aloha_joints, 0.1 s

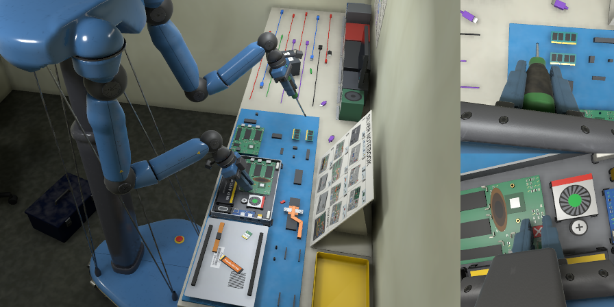R joints -39 -9 111 -22 -74 40, 439 -32 44, 57 0 -82, -1 -100 0, 15. L joints 25 13 114 12 -101 152, 541 382 183, 47 -1 -88, -11 -99 -5, 30. Torso joints 750. Base. Camera 618 -1194 1259, -15 73 -67, 98 19 -1
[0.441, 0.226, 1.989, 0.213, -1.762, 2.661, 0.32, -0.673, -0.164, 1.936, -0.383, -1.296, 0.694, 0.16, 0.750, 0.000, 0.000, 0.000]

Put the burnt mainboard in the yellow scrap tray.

[0.442, 0.225, 1.990, 0.213, -1.762, 2.661, 0.21, -0.672, -0.163, 1.961, -0.379, -1.317, 0.684, 0.09, 0.750, 0.000, 0.000, 0.000]
